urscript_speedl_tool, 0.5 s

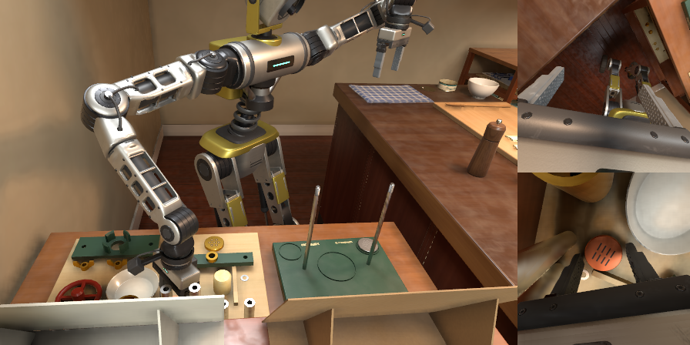R -158 677 510, -11 99 -11, -69 0 72, 62. L 405 292 1079, 0 100 0, -69 0 -72, 110. Base. Camera 703, 3 54 84, 100 -5 0

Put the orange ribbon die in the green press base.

speedl(in_tool([-0.001, 0.000, 0.003, 0.00, 0.00, 0.00]), a=5) # right
rq_move(146) # right
speedl(in_tool([0.000, 0.000, 0.000, 0.00, 0.00, 0.00]), a=5) # left
rq_move(0) # left
set_base([0.000, 0.000, 0.000])
